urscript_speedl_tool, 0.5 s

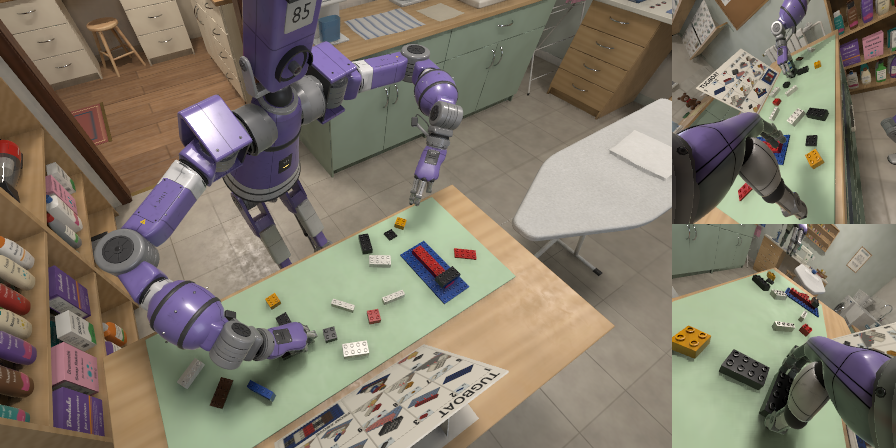R -135 839 271, 0 100 1, 90 0 43, 58, tips 15 7 124, 24 80 125, 6 80 125, -10 40 63. L 229 729 699, 0 100 0, 39 0 92, 88, tips 15 5 125, 23 -98 126, 6 -98 125, -10 -40 66. Base. Camera 1729, -3 79 62, 100 3 0

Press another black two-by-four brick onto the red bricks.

speedl(in_tool([0.003, 0.025, -0.047, 0.00, 0.00, -0.01]), a=5) # right
rq_move(140) # right
set_thumb([0.000, 0.002, -0.001]) # right
set_index([0.000, -0.003, -0.001]) # right
set_middle([0.000, -0.003, -0.001]) # right
set_ring([0.000, 0.000, -0.007]) # right
speedl(in_tool([0.000, 0.000, 0.000, 0.00, 0.00, 0.00]), a=5) # left
rq_move(21) # left
set_thumb([0.000, 0.000, 0.000]) # left
set_index([0.000, 0.000, 0.000]) # left
set_middle([0.000, 0.000, 0.000]) # left
set_ring([0.000, 0.000, 0.000]) # left
set_base([0.000, 0.000, 0.000])
